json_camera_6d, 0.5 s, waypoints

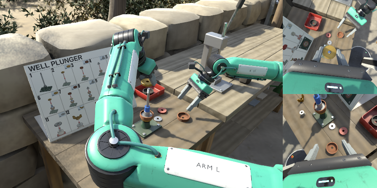R 190 36 1006, -58 76 30, -28 -53 80, 81. L 23 -54 855, 31 47 83, 79 36 -50, 46. Camera 654, 5 -84 -54
{"right": {"position": [0.190, 0.036, 1.006], "rotation": [-0.762, -0.386, -0.520, -0.279, -0.529, 0.801], "gripper": 0.081}, "left": {"position": [0.023, -0.054, 0.855], "rotation": [0.535, -0.803, 0.261, 0.787, 0.361, -0.501], "gripper": 0.046}}

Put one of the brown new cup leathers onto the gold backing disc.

{"right": {"position": [0.205, 0.056, 1.026], "rotation": [-0.764, -0.383, -0.519, -0.282, -0.527, 0.802], "gripper": 0.081}, "left": {"position": [0.030, -0.042, 0.874], "rotation": [0.534, -0.805, 0.258, 0.787, 0.361, -0.500], "gripper": 0.034}}
